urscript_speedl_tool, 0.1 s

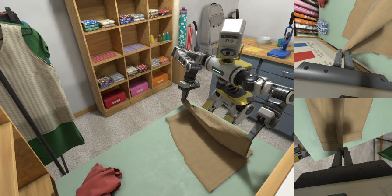R 194 622 859, -21 97 -13, -80 -25 -55, 8. L 389 543 460, -61 69 -38, 57 72 40, 9. Base. Camera 1523, -4 57 82, 100 7 0

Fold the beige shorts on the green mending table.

speedl(in_tool([-0.007, 0.042, 0.052, 0.16, -0.02, -0.06]), a=5) # right
rq_move(242) # right
speedl(in_tool([-0.003, -0.015, 0.127, -0.20, 0.04, 0.00]), a=5) # left
rq_move(243) # left
set_base([0.000, 0.000, 0.00])
